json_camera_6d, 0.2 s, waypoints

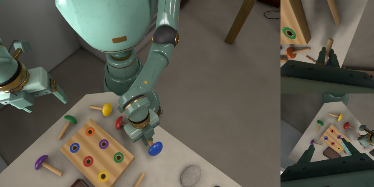R -258 26 477, 7 45 89, 97 -25 6, 88. L 27 172 642, 22 70 68, 80 -53 29, 14. Camera 1514, -5 -50 -86
{"right": {"position": [-0.258, 0.026, 0.477], "rotation": [-0.247, -0.858, 0.451, 0.967, -0.250, 0.055], "gripper": 0.088}, "left": {"position": [0.027, 0.172, 0.642], "rotation": [-0.560, -0.483, 0.674, 0.800, -0.527, 0.287], "gripper": 0.014}}

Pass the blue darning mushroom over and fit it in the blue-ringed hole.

{"right": {"position": [-0.225, 0.045, 0.464], "rotation": [-0.250, -0.877, 0.411, 0.965, -0.261, 0.029], "gripper": 0.084}, "left": {"position": [0.011, 0.152, 0.605], "rotation": [-0.438, -0.408, 0.801, 0.865, -0.434, 0.253], "gripper": 0.000}}
